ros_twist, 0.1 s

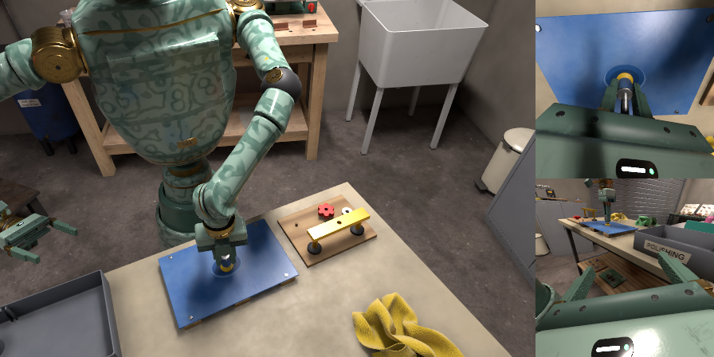R 267 -404 842, 71 70 -7, 69 -67 28, 110. L 510 -24 855, 0 0 -100, 26 97 0, 24. Base. Camera 1001 -131 1586, -66 30 -69, 43 90 -2

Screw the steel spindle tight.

right_twist: {linear: {x: 0.000, y: 0.000, z: 0.000}, angular: {x: 0.00, y: 0.00, z: 0.00}}
right_gripper: {position: 0.110}
left_twist: {linear: {x: 0.000, y: 0.000, z: 0.000}, angular: {x: 0.00, y: 0.00, z: -0.03}}
left_gripper: {position: 0.036}
cmd_vel: {linear: {x: 0.000, y: 0.000}, angular: {z: 0.00}}
